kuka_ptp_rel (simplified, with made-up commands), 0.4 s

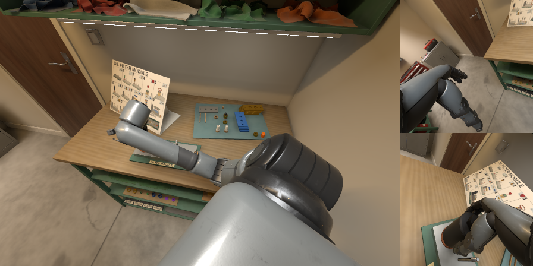R joints 19 17 -19 107 -3 -92 42, 593 -210 122, 0 -1 -100, 95 -32 0, 73, tips 17 2 124, 28 90 125, 6 91 125, -13 40 65. L joints 20 47 -7 128 39 -97 36, 542 272 254, 0 0 -100, -100 0 0, 96, tips 17 13 122, 29 -106 123, 6 -107 125, -18 -107 121. Torso joints 731. Base. Head -48 48. Camera 103 -59 624, 45 -50 -74, -74 -67 0

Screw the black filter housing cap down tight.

R: PTP_REL {A1 0.64, A2 11.85, A3 6.52, A4 0.31, A5 40.13, A6 9.47, A7 -44.24}
R: GRIP(72.2)
L: PTP_REL {A1 0.12, A2 -0.02, A3 -0.14, A4 -0.12, A5 -0.04, A6 0.01, A7 0.03}
